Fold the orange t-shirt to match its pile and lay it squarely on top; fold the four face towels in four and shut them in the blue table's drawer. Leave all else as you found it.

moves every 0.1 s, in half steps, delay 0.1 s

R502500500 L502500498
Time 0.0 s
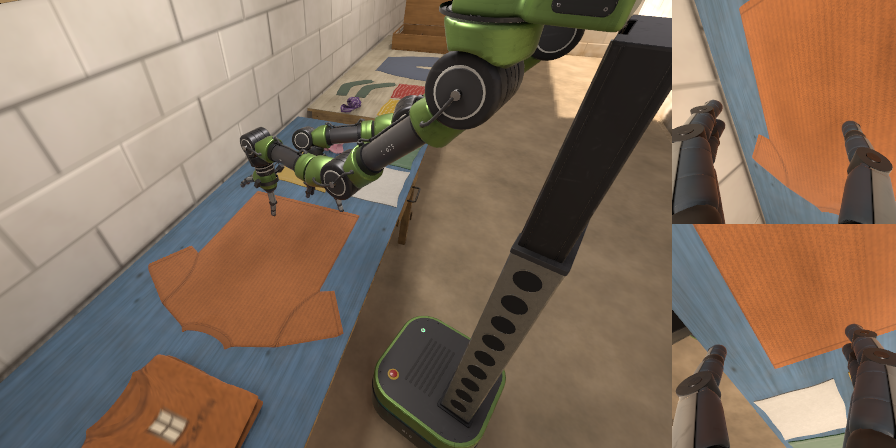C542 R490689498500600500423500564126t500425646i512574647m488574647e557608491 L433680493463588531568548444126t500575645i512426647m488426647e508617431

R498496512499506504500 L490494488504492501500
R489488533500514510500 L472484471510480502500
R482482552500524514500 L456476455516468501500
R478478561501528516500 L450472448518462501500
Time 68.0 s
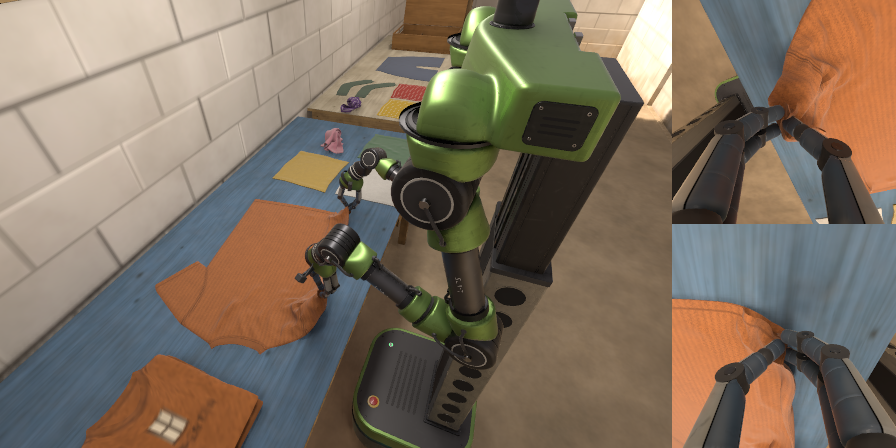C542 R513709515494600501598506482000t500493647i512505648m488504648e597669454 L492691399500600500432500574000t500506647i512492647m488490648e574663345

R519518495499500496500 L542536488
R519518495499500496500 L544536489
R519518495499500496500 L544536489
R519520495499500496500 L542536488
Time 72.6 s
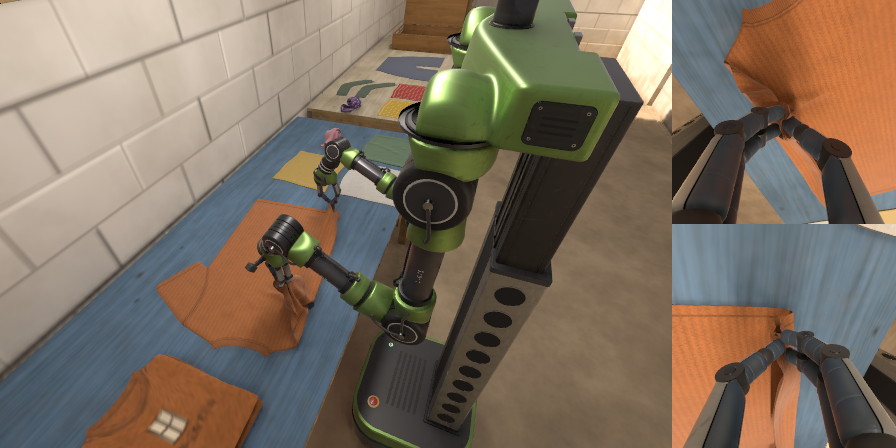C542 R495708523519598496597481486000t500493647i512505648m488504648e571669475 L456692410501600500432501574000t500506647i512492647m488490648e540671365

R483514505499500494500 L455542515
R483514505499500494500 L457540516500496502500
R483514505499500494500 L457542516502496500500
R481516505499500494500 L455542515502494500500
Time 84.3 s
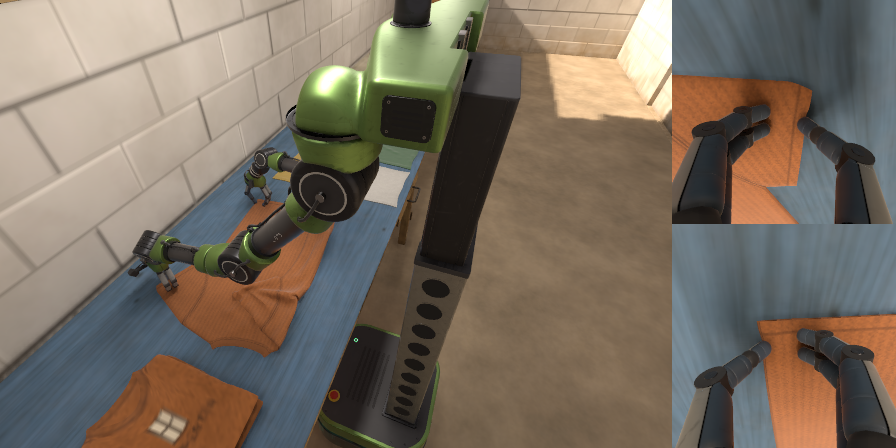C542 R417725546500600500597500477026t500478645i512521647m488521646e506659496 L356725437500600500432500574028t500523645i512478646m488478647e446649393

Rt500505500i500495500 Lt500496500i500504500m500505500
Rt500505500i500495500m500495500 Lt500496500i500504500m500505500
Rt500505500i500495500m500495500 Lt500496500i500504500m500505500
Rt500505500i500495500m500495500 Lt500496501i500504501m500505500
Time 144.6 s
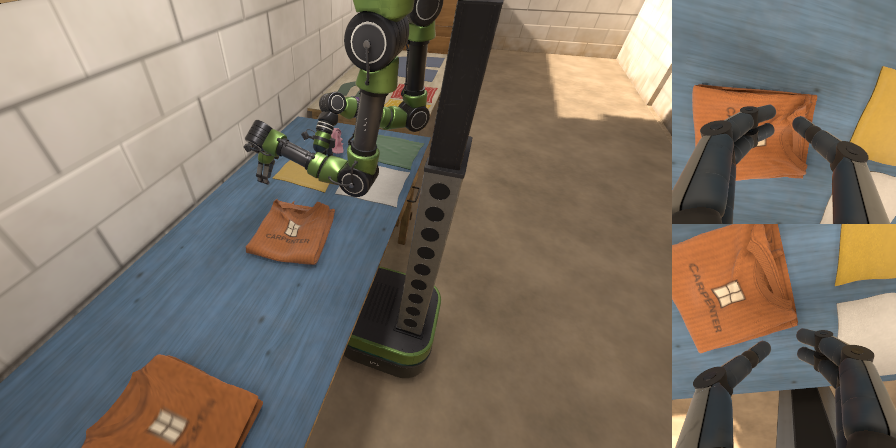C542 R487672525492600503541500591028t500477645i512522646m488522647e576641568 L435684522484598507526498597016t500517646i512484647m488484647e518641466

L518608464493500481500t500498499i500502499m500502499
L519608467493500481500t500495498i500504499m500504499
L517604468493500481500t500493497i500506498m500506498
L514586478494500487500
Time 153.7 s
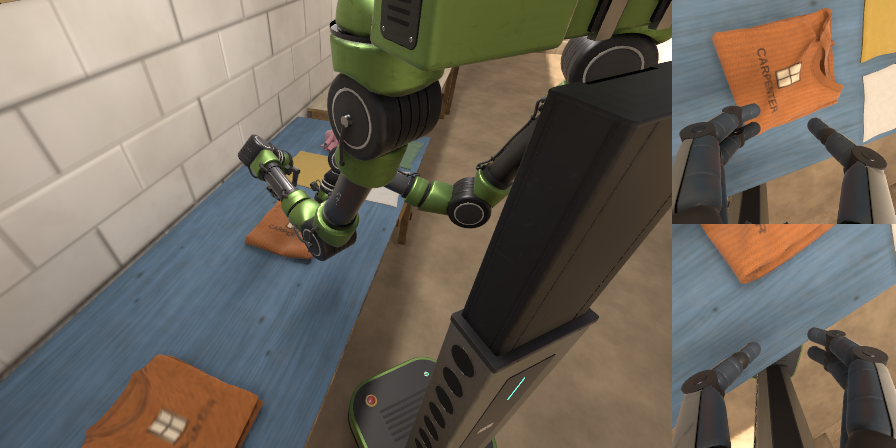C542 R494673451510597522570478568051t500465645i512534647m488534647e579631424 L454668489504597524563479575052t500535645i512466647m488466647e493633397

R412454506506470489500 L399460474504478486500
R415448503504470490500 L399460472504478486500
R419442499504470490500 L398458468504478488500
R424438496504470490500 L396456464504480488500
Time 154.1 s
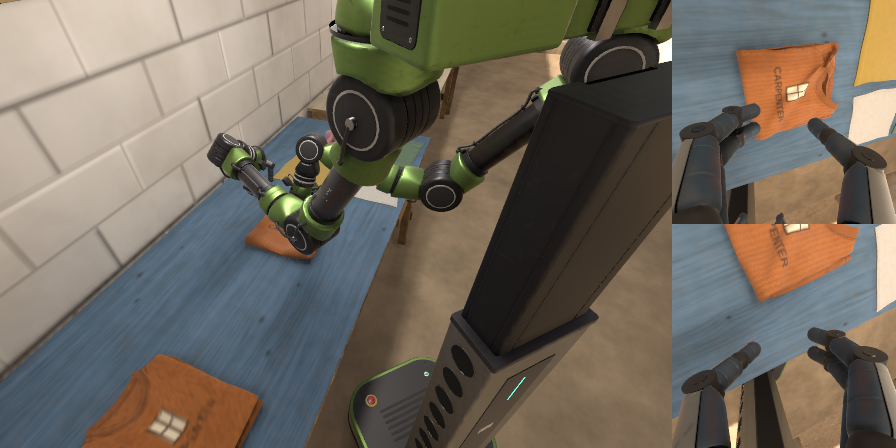C542 R478665453512596527555471578051t500465645i512534647m488534647e561619427 L436661485509596527551472581052t500535645i512466647m488466647e483629398

R428432495504470490500 L400454456504480488500
R436430492504472490500 L406456455504480488500
R457448493 L437468466504486490500
R481474495501490496500 L468482483
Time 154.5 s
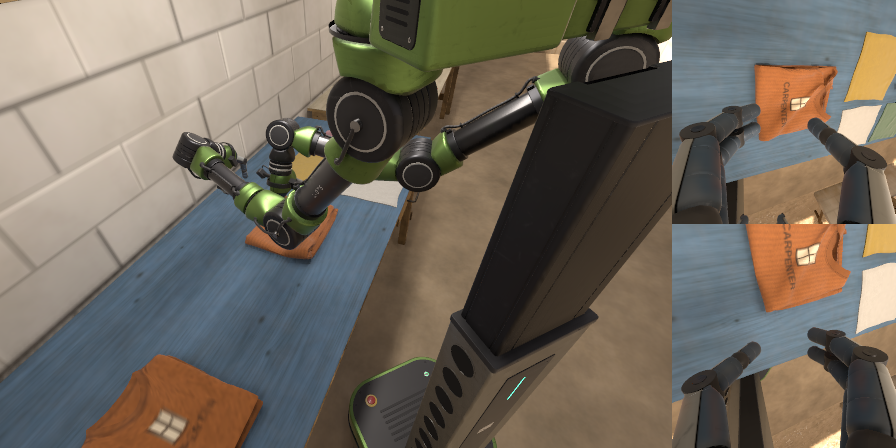C542 R466653452513594531539466586051t500465645i512534647m488534647e547604428 L418653478513594531538467586052t500535645i512466647m488466647e473624397

hold
hold
L504500499500500502500
hold
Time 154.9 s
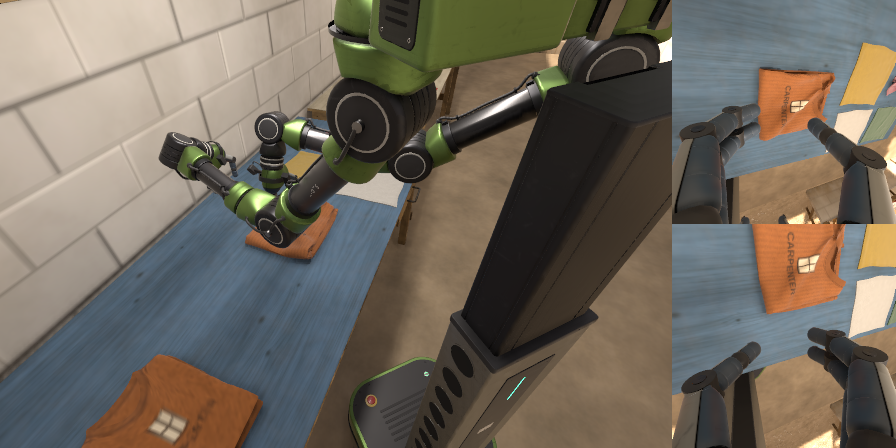C542 R464652452514594531536466587051t500465645i512534647m488534647e546603428 L416651477514594532536466587052t500535645i512466647m488466647e472624397

hold
hold
R504500499
L506500501
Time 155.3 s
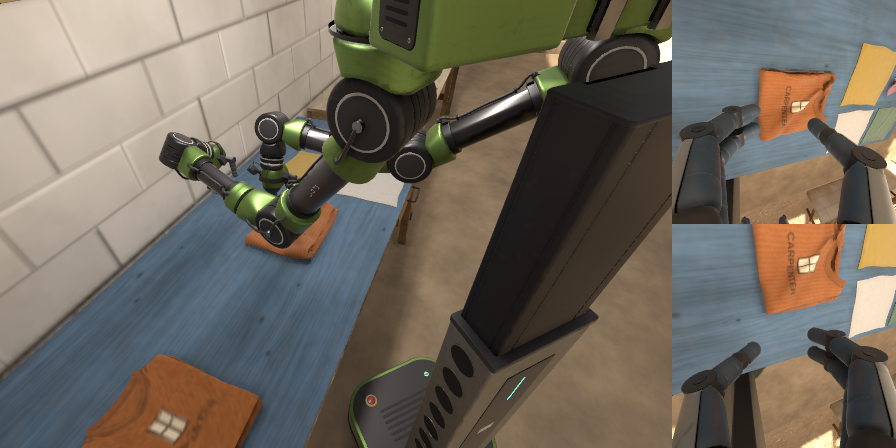C542 R464652452514594531536466587051t500465645i512534647m488534647e546603428 L416652477513594532537466587052t500535645i512466647m488466647e472624397

L506498501
hold
hold
hold
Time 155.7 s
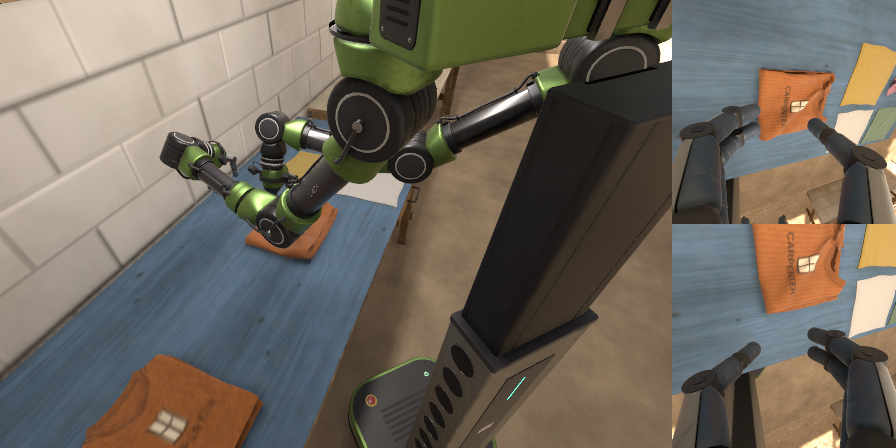C542 R464652452514594531536466587051t500465645i512534647m488534647e546603428 L416651477513594531537466587052t500535645i512466647m488466647e472624397

R502502498 L504502499
R502510498e500510500 L504510499e500510500
R502520498e500522500 L504520499e500520500
R504534499e500536500 L502534498e500534500
R502544500e500544500 L502544500e500544500
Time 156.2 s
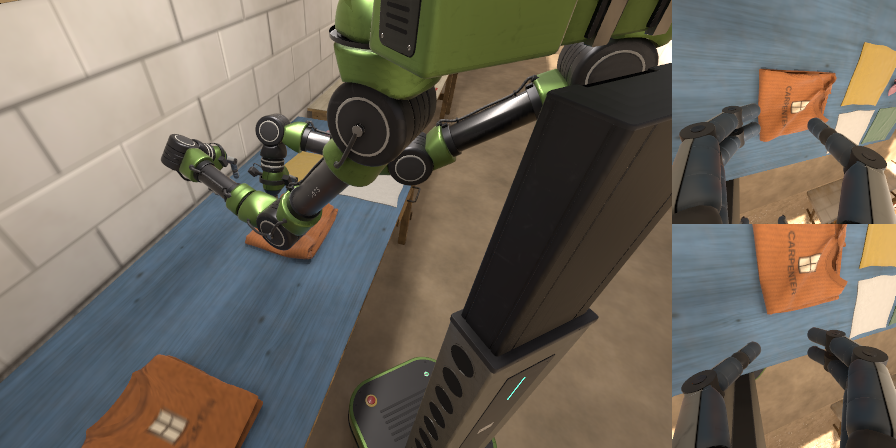C542 R464654452513594531536466587051t500465645i512534647m488534647e546606428 L416654477513594531537466587052t500535645i512466647m488466647e473627397

R502556500e500552500 L502556500e500550500
R502566500e500556500 L502564498e502554500
R504566499e502556500 L502564498e502554498
R504560499e502554500 L502558498e500552498
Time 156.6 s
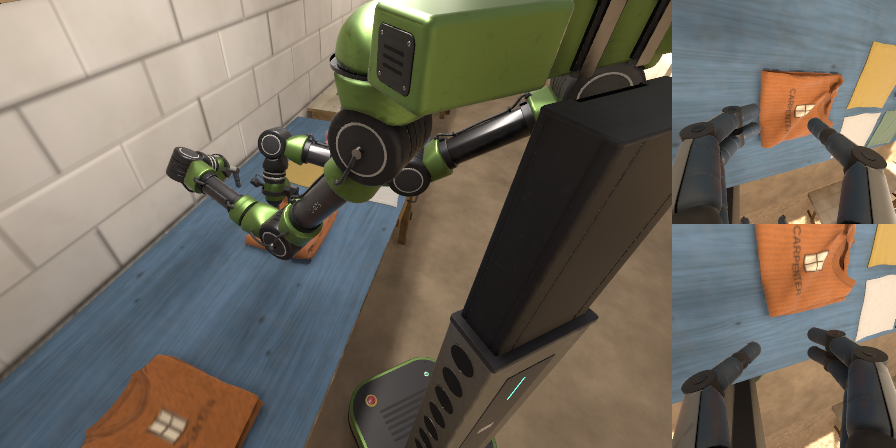C542 R464665452514594531536466587051t500465645i512534647m488534647e546615428 L416665477514594531537466587052t500535645i512466647m488466647e473636397

R502550498e500552500 L502550498e500552500
R502552498e500554500 L504552499e500554500
R502554498e500554500 L504554499e500554500
R502554498e500554500 L502554500e500552500
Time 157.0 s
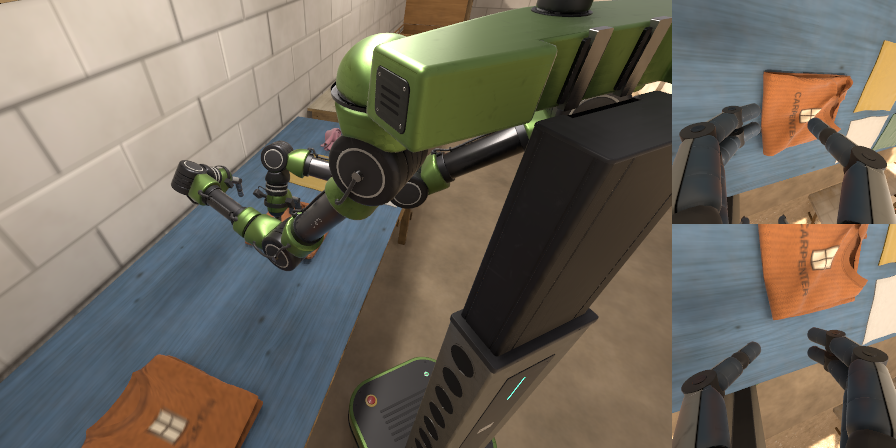C542 R464675452513594531536466587051t500465645i512534647m488534647e546625428 L416674477513594531537466587052t500535645i512466647m488466647e473645397

R502554498e500552500 L502552500e500552500
R502554498e500554500 L502552500e500552500
R504554499e500554500 L502554498e500554500
R504552499e500554500 L502552498e500554500
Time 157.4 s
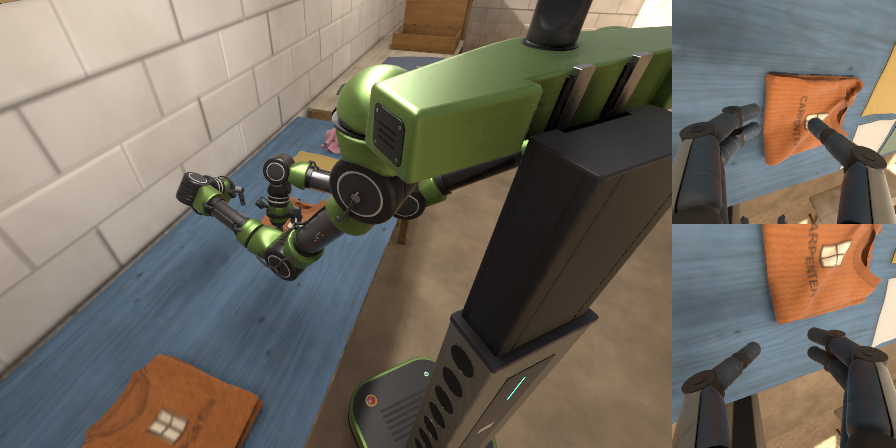C542 R464684452513594531536466587051t500465645i512534647m488534647e546634428 L416684477513594532537466587052t500535645i512466647m488466647e473655397

R502554500e500554500 L502554498e500554500
R502554500e500554500 L502552498e500554500
R502554500e500554500 L502554498e500554500
R502554498e500554500 L502554498e500554500
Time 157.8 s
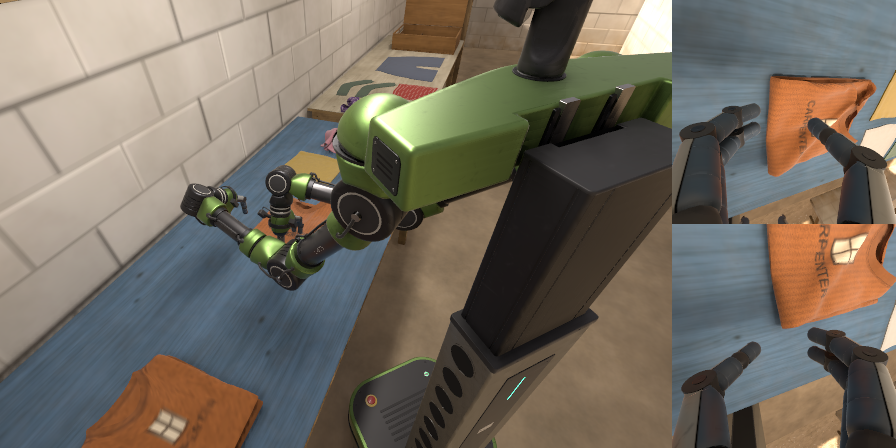C542 R464693452513594531536466587051t500465645i512534647m488534647e546643428 L416693477513594531537466587052t500535645i512466647m488466647e473664397

R502554498e500554500 L502554498e500554500
R502554498e500554500 L504554499e500554500
R502552498e500554500 L504552501e500554500
R502548498e500554500 L502546500e500552502
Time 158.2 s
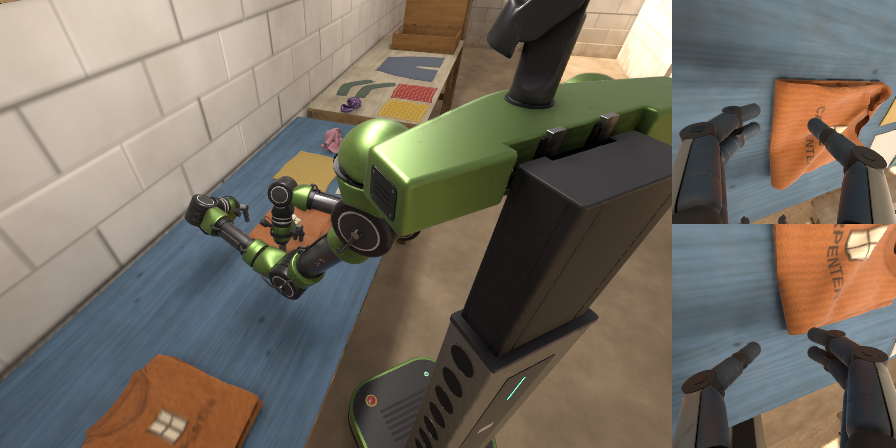C542 R464702452513594531536466587051t500465645i512534647m488534647e546653428 L416702477513594531537466587052t500535645i512466647m488466647e473673397

R502538498e500548500 L502538500e498548502
R502526500e500534500 L502524498e498534502
hold
L502504498
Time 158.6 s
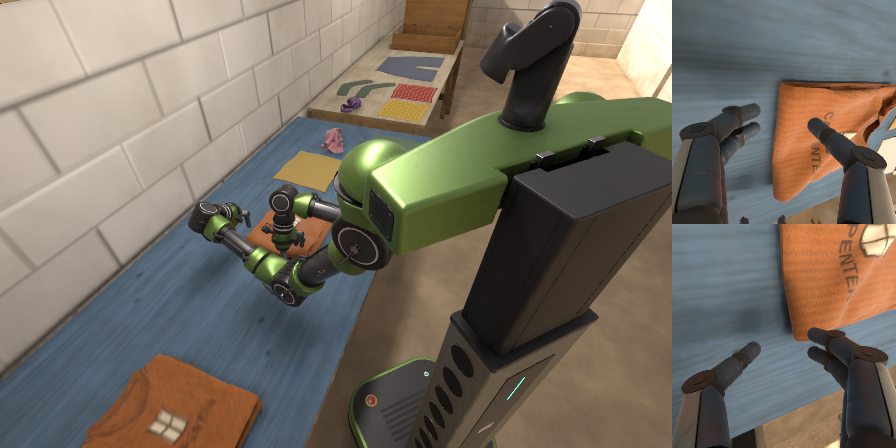C542 R464708452513594531536466587051t500465645i512534647m488534647e546659428 L416707477513594531537466587052t500535645i512466647m488466647e472680397

hold
hold
hold
R504504501 L504502501
R508510513 L507510507
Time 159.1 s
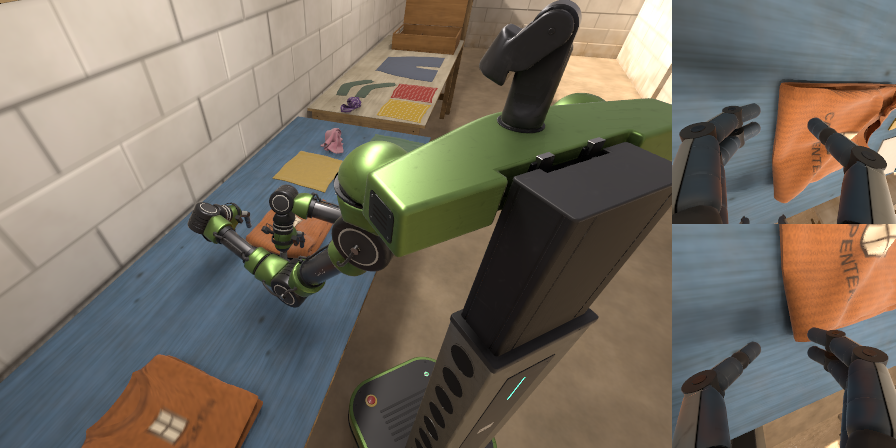C542 R464708452513594531536466587051t500465645i512534647m488534647e546659428 L416708477513594532537466587052t500535645i512466647m488466647e472680397

R512518526 L510518516
R514524539 L511526522
R516528541 L510526526
R516528541 L510526524
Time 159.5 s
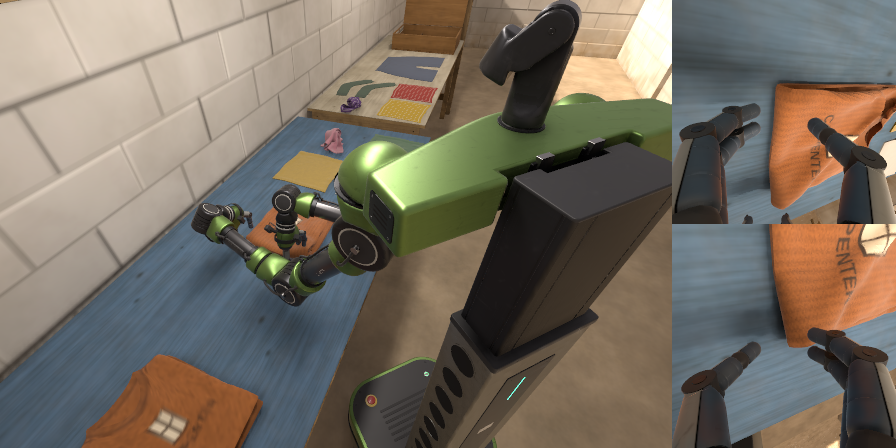C542 R466711457513594531536466587051t500465645i512534647m488534647e547660431 L417711480514594531537466587052t500535645i512466647m488466647e473680399

R516528539 L511526522
R511526530 L509526518
R509524520 L508526513
R506524511 L507524509
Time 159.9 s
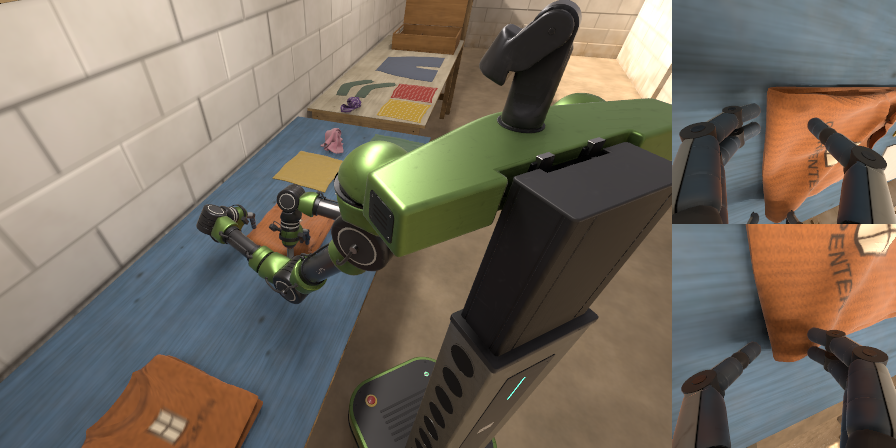C542 R468716463514594531536466587051t500465645i512534647m488534647e549660434 L419716484514594531537466587052t500535645i512466647m488466647e474680400

R505524507 L507524507
R505524505 L505524507
R505524507 L505524507
R507524507 L505522507
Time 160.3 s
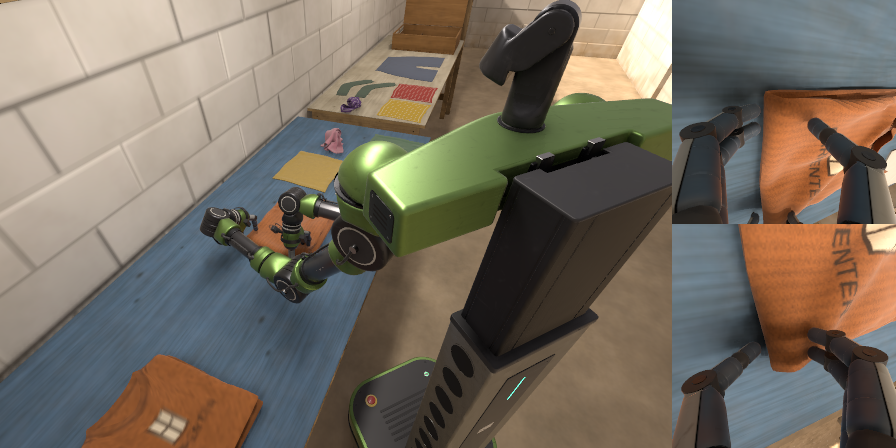C542 R468720464514594531536466587051t500465645i512534647m488534647e549661434 L419720485514594531537466587052t500535645i512466647m488466647e474680401

R505524507 L505522505
L506516503
R504510501
hold
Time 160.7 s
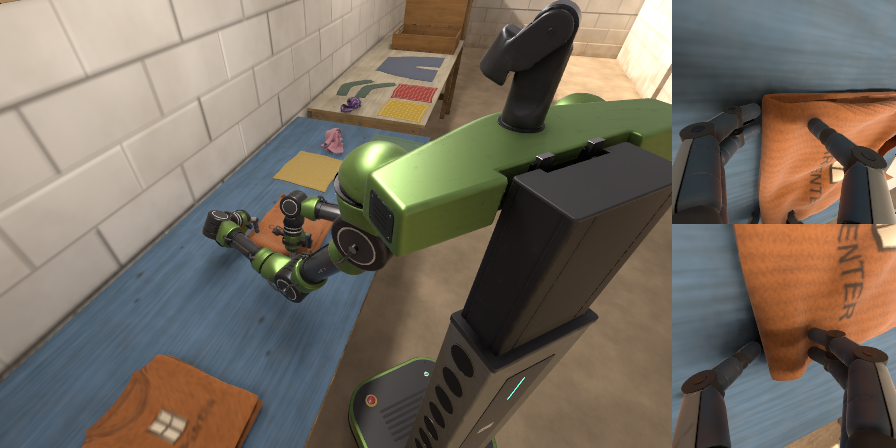C542 R469723465514594531536466587051t500465645i512534647m488534647e549661435 L420723486513594531537466587052t500535645i512466647m488466647e474680401

hold
Rt500499500
Rt500505500i500495500m500495500 Lt500495500i500505500m500505500
hold
Ri500495500m500495500 Lt500495500i500505500m500506500
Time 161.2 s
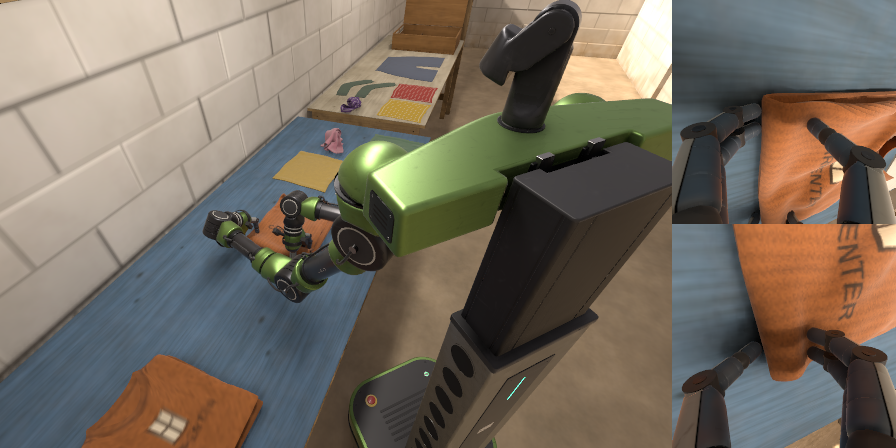C542 R469723465513594531536466587045t500469645i512531647m488531647e549661435 L420723486513594531537466587046t500532646i512469647m488469647e474680401

R502500500t500505500i500495500m500495500 Lt500495500i500505500m500506500
Ri500495500m500495500 Lt500495500i500505500m500506500
Rt500505500i500495500m500495500 Lt500495500i500505500m500506500
Rt500504500i500495500m500495500 Lt500495500i500505500m500506500
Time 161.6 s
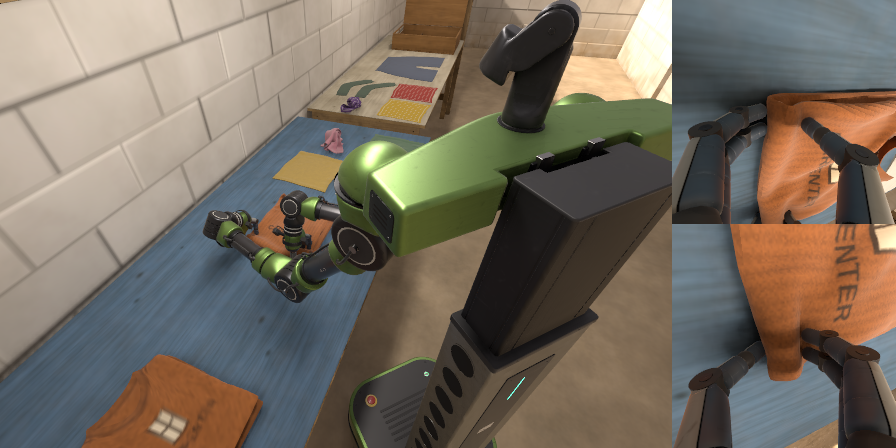C542 R469723466514594531536466587035t500474645i512526647m488526647e549661435 L420723486513594531537466587034t500526646i512474647m488476647e474680401

Rt500504500i500495500m500495500 Lt500495500i500505500m500506500
Rt500504500i500495500m500495500 Lt500495500i500505500m500506500
Rt500504500i500495500m500494500 Lt500495500i500505500m500506500
Rt500504500i500494500m500494500 Lt500495500i500505500m500506500
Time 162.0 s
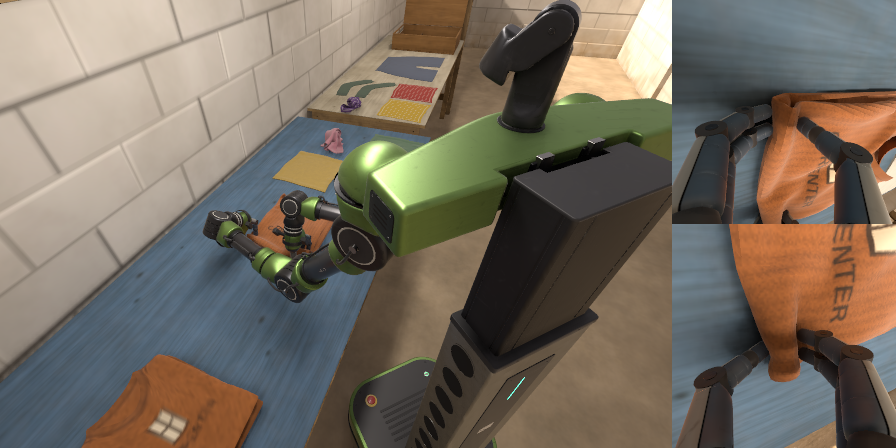C542 R469723466513594531536466587025t500478645i512521647m488521647e549661435 L420723486513594531537466587022t500521646i512480647m488483647e474680401

Rt500504500i500494500m500494500 Lt500495500i500505500m500506500
Rt500505500i500494499m500494499 Lt500494500i500505500m500507500
Rt500505500i500494499m500494499 Lt500494500i500506500m500507499
Rt500505500i500494499m500494499 Lt500494500i500506500m500508499
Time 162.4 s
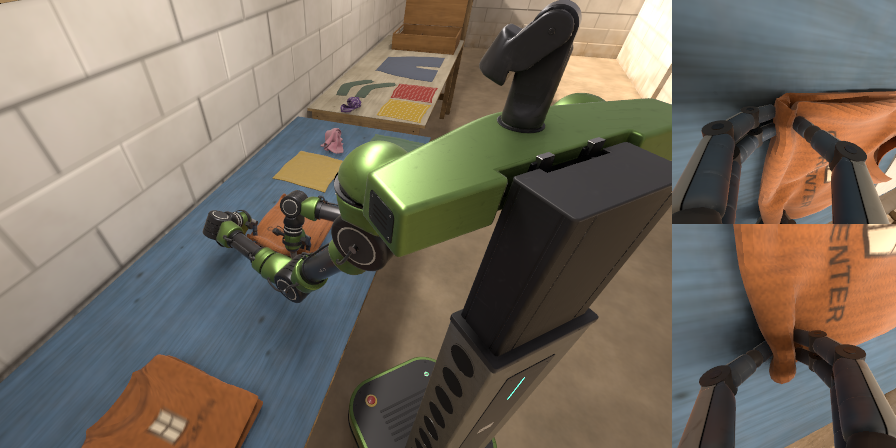C542 R469723466513594531536466587015t500483645i512515647m488515647e549661435 L420723486513594532537466587013t500516646i512484647m488488648e474680401

Rt500505500i500495500m500494500 Lt500493499i500507499m500508499
Rt500505500i500495500m500495500 Lt500493499i500507499m500507499
Rt500506500i500495500m500494500 Lt500497499i500507499m500508499
Rt500507499i500494499m500493499 Li500507499m500504498
Rt500502499i500493499m500492499 Li500508499
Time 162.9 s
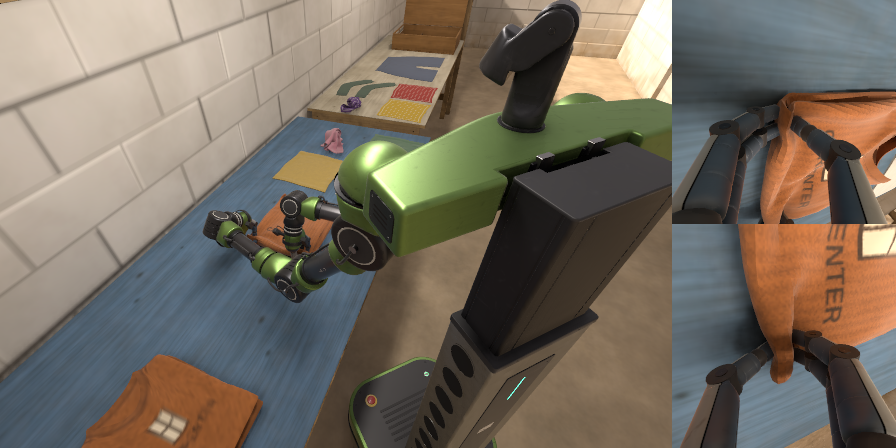C542 R469723466513594531536466587009t500486647i512512648m488512648e549661435 L420723486513594532537466587007t500515647i512489648m488492649e474680401

Ri500492499m500491499 Li500508499
Rt500508497i500494498m500493497 Li500508499
Rt500517493i500490495m500489494 Lt500493497i500506497m500506498
Rt500524489i500485492m500484491 Lt500485494i500511494m500511495
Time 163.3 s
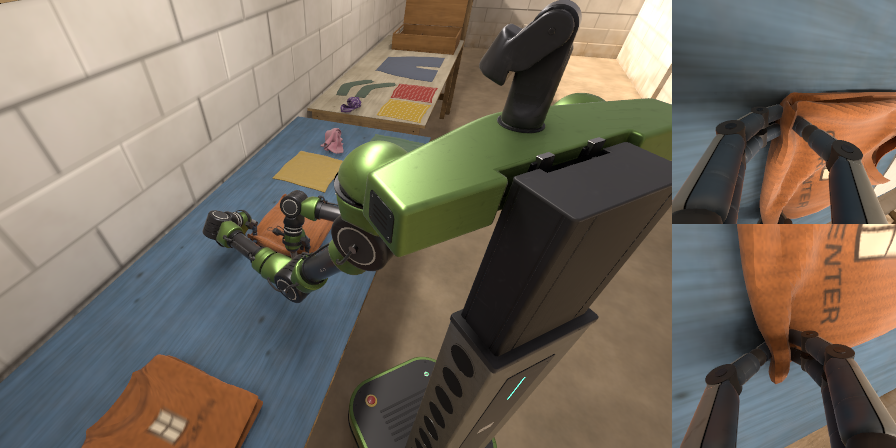C542 R469723466513594532536466587007t500485647i512509648m488509648e549661435 L420723486513594532537466587007t500516647i512492649m488491648e474680401

Rt500524488i500484492m500482491 Lt500479490i500516491m500517492
Lt500477489i500518491m500518491
hold
hold
Lm500517492
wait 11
R504490503502500500500 L503488505
R505478507 L505478509502500500500
R508468511 L506468513
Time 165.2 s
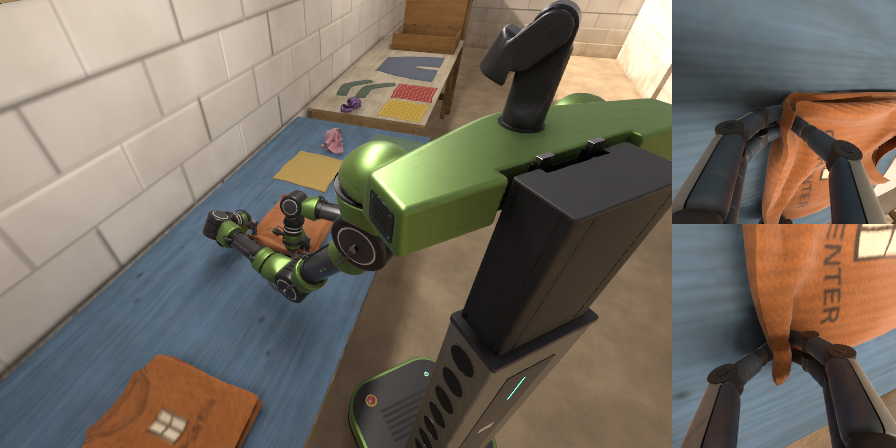C542 R469722466513594532536465586005t500487646i512509647m488509647e549661435 L420722487513594532537466587004t500514646i512492648m488493647e474680401

R508464513502500498500 L508466513504500499500
R510462514504500499500 L510462514505500497500
R510460516507502497500 L510460516507500497500
R511460518509502497500 L509456518509500497500
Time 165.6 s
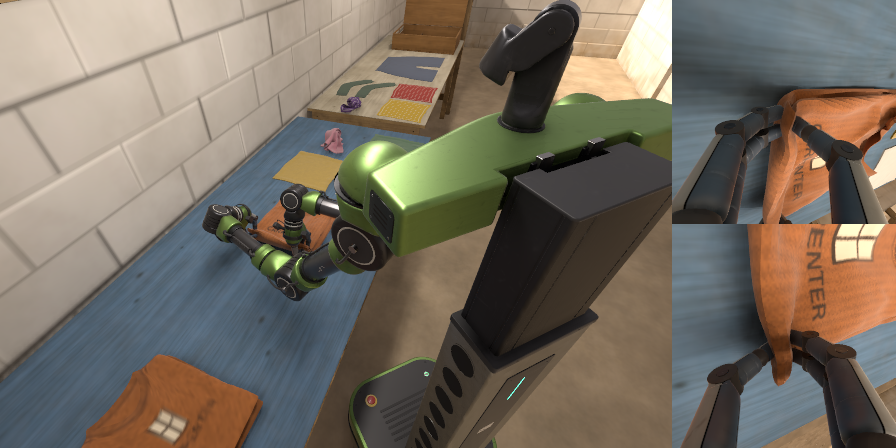C542 R470716468514593533536464586005t500487646i512509647m488509647e550661435 L421716489515593534536463586004t500514646i512492648m488493647e474679402

R511458518509500495500 L509456518509500497500
R509458518509500495500 L509456518509500495500
R509456518509500495500 L509456518509500497500
R509456518509500497500 L509458518509500497500
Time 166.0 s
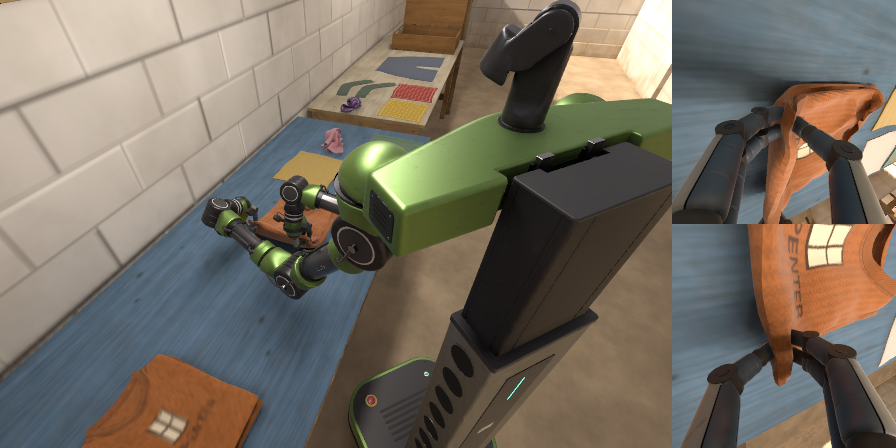C542 R471708472516591538536459584005t500488646i512510647m488509647e549660436 L422708493516591538535459584004t500514646i512492648m488494647e473678403

R511456518509500497500 L511458518509500497500
R511458518509500497500 L511456518509500495500
R511458518509500495500 L511458518509500495500
R511458518509500495500 L511458518509500495500
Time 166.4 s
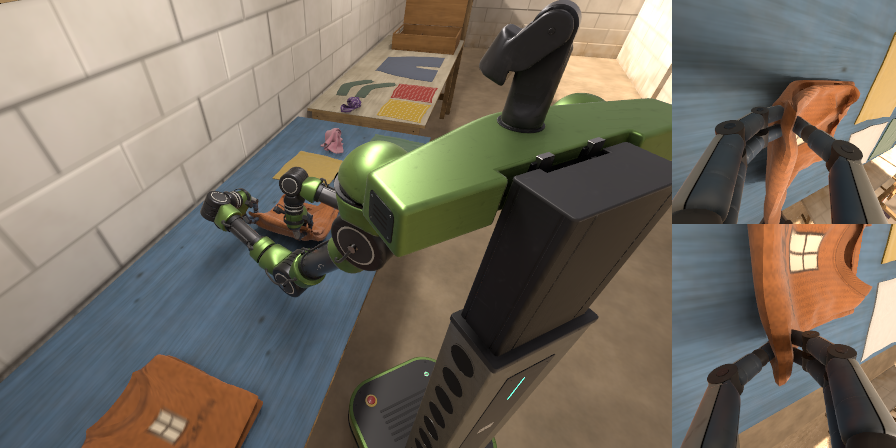C542 R473701475518589542535454582005t500488646i512510647m488509648e549659436 L424701496518589542535454582004t500514646i512492647m488494647e473677404

R510460516509500497500 L509460518509500497500
R508472511 L508470513
R505486505
L504496501
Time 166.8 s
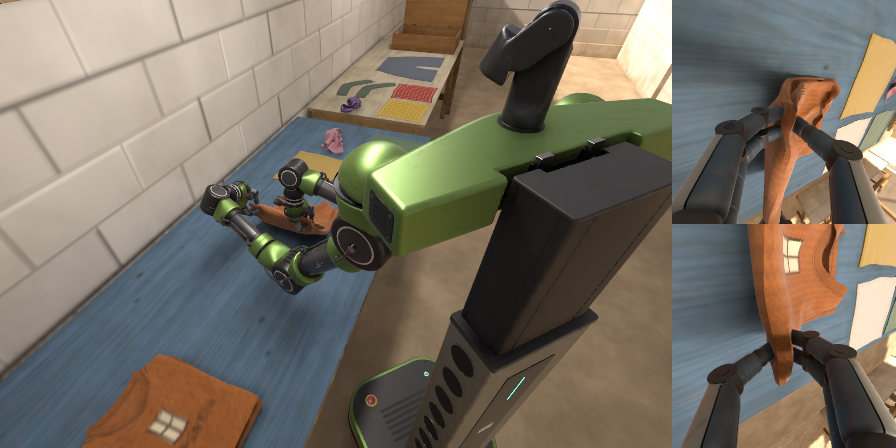C542 R474695478519587546534450580005t500488646i512510647m488510648e548658437 L425694499519587546534450580004t500514646i512493647m488494647e472676405

hold
hold
hold
hold
R504500499
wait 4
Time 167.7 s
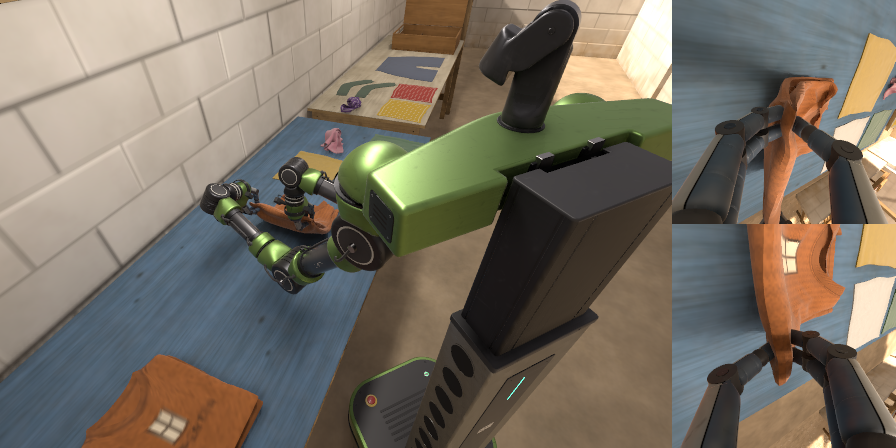C542 R474694478519587546534450580005t500488646i512510647m488510648e548658437 L425694499520587546534450580004t500514646i512493647m488494647e472676405

hold
R502496498 L502494498
R502488498e500484500 L502486498e500486500
R502476498e500474500 L502476498e500474500
R502464498e500460500 L502466498e500462500
R504456499e500454500 L502456498e500454500
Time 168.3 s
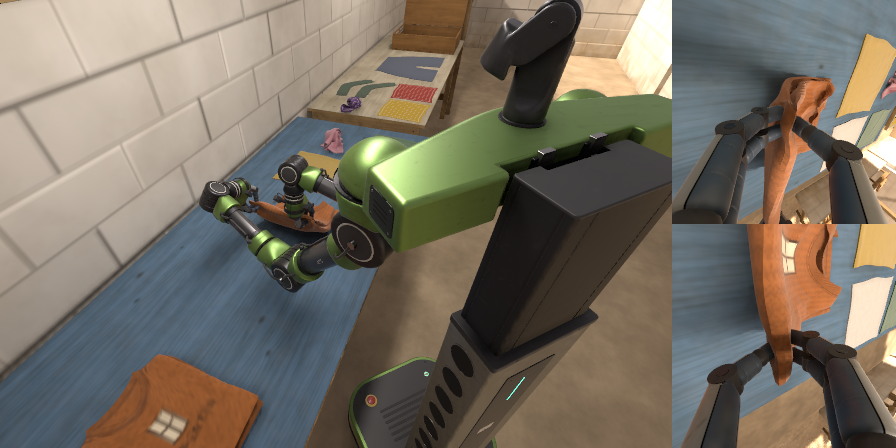C542 R474691478519587546534450580005t500488646i512510647m488510648e548655437 L425691499520587546534450580004t500514646i512493647m488494647e472673405

R504448499e498446502 L502446500e500448502
R502438500e498442502 L502436500e498444502
R502436498e498442502 L502436498e498444502
R502436498e498442502 L502436498e498444502
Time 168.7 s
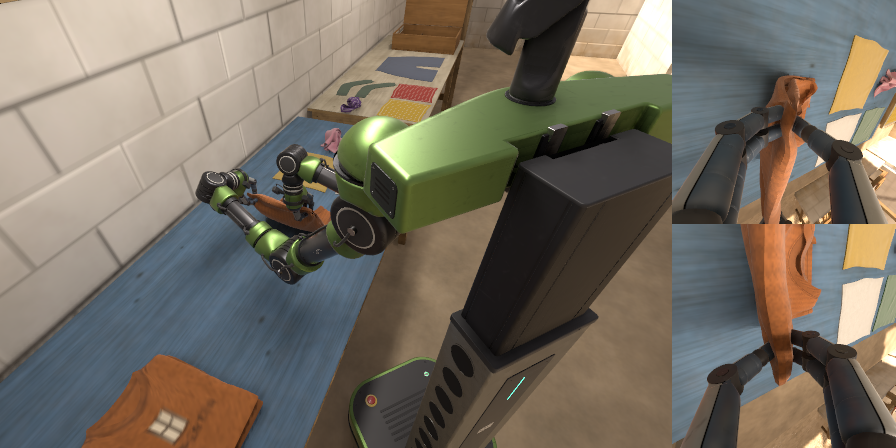C542 R474681478519587546534450580005t500488646i512510647m488510648e548646437 L425681499520587546534450580004t500514646i512493647m488494647e472664406

R502444498e498444500 L502442498e500446502
R502446498e498446502 L502446498e500446502
R504450499e500448500 L504450499e500448500
R504448499e500446500 L504448499e500448500
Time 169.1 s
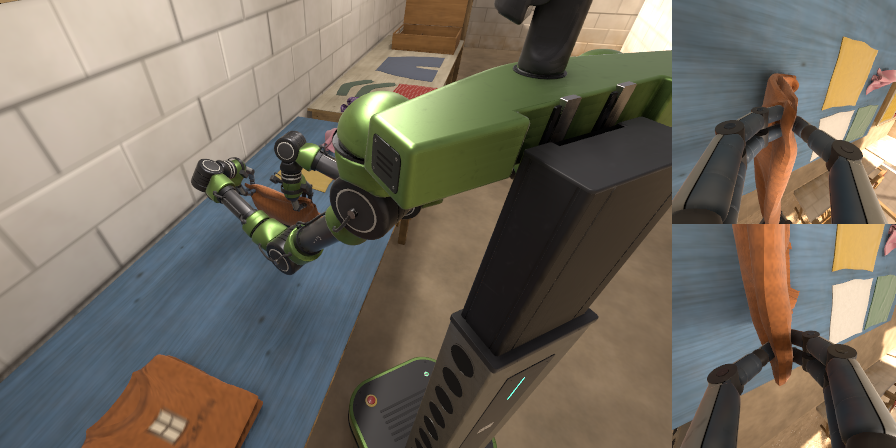C542 R474671478519587546534450580005t500488646i512510647m488510648e548636437 L425671499520587546534450580004t500514646i512493647m488494647e472654406

R504448499e500446500 L504446499e500446500
R502446498e498444502 L502444498e500446502
R502448498e498446502 L502446498e500446502
R502450498e498446500 L502450498e500448502
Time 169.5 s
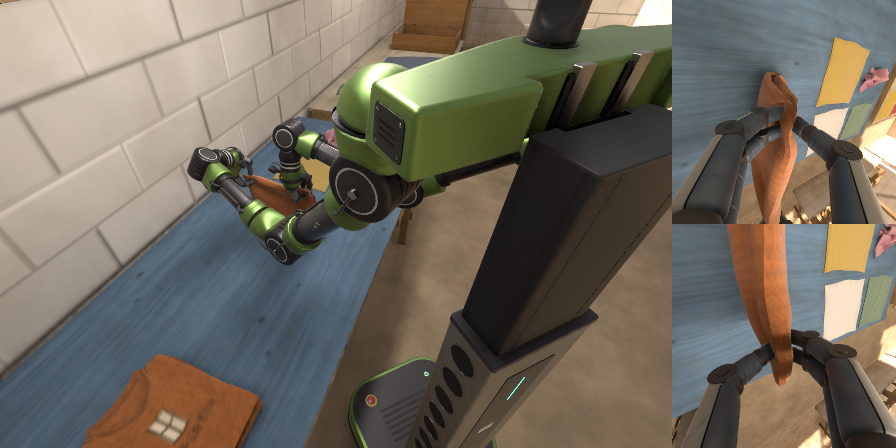C542 R474662478519587546534450580005t500488646i512510647m488510648e548627437 L425662499520587546534450580004t500514646i512493647m488494647e472645406

R502448498e500446500 L502448498e500448502
R504450499e500446500 L502450498e500448500
R504448499e500446500 L502446500e500446502
R504446499e500446502 L502446500e500446502
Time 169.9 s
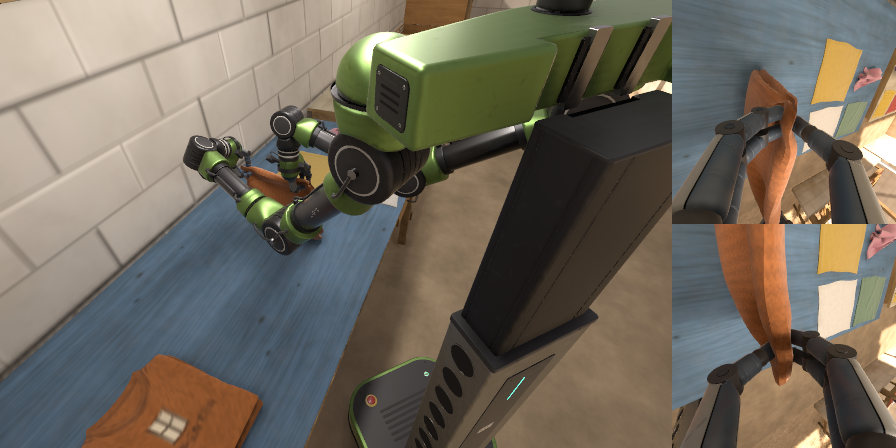C542 R474653478519587546534450580005t500488646i512510647m488509648e548618437 L425653499520587546534450580004t500514646i512493647m488494647e472636405

R502446498e498446502 L504446499e500446502
R502446498e498446502 L504446499e500448500
R502448498e498446502 L504448499e500448500
R504450499e500448500 L502450498e500448500
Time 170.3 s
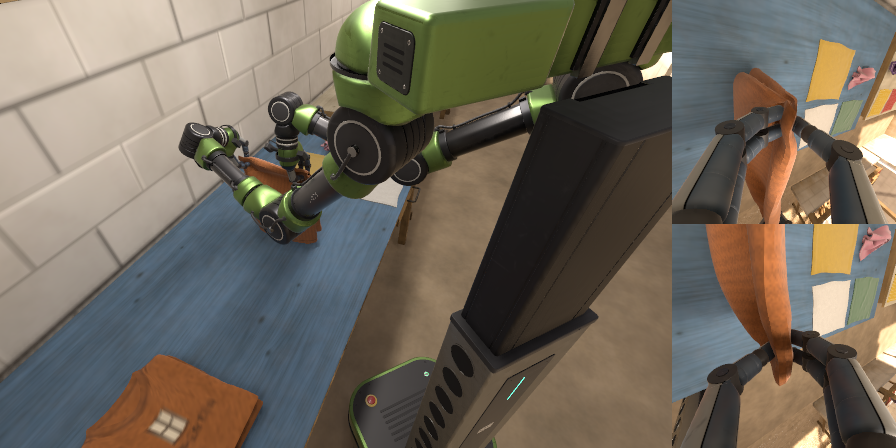C542 R474643478519587546534450580005t500488646i512510647m488509648e548609437 L425643499520587546534450580004t500514646i512493647m488494647e472627406

R504450499e500446500 L502450498e500448500
R504450499e500446500 L502448498e500446500
R502446498e498444502 L504446499e500446500
R502446498e498444502 L504444499e500446502
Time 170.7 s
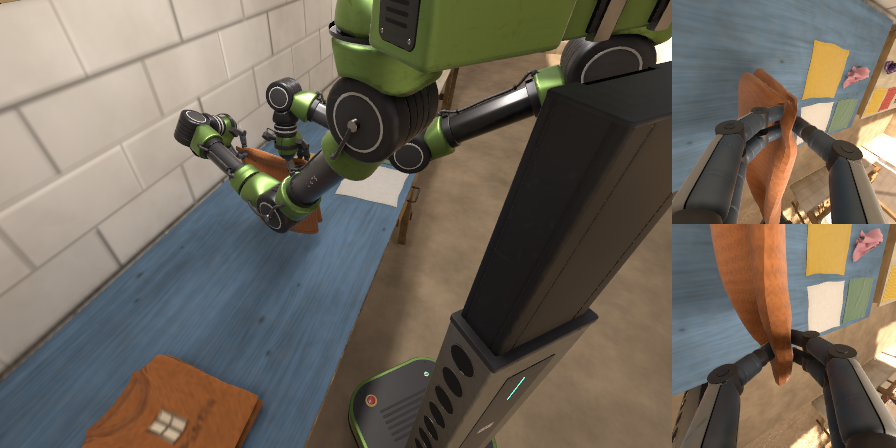C542 R474634478519587546534450580005t500488646i512510647m488509648e548600437 L425635499520587546534450580004t500514646i512493647m488494647e472618405

R502450498e500446500 L504450499e500448500
R504458499e502450500 L502456498e500448500
R504470499e502458500 L502468498e500458500
R504480499e500472500 L502478498e500472500
